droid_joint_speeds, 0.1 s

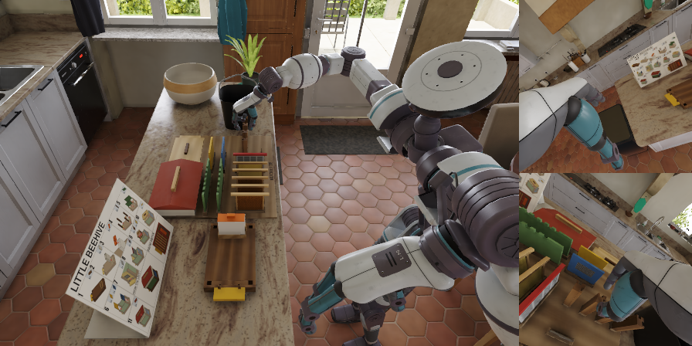R joints 76 93 -58 118 70 -60 39, 587 -526 1124, 0 0 -100, 99 -13 -1, 19, tips 21 30 153, 23 85 155, 9 54 93. L joints 119 79 -50 101 88 -105 20, 526 543 1492, 0 0 -100, -100 0 0, 119, tips 21 14 152, 30 -130 154, 6 -130 154. Torso joints 518. Base. Camera 712 767 1986, -12 -74 -66, -99 14 2

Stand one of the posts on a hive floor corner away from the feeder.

[-0.07, 0.00, -0.06, 0.00, -0.09, 0.11, 0.05, 0.84, 0.000, 0.000, 0.000, 0.000, 0.000, 0.000, 0.000, 0.000, 0.000, 0.00, 0.00, 0.00, 0.00, 0.00, 0.00, 0.00, 0.00, 0.000, 0.000, 0.000, 0.000, 0.000, 0.000, 0.000, 0.000, 0.000, 0.000, 0.000, 0.000, 0.00]
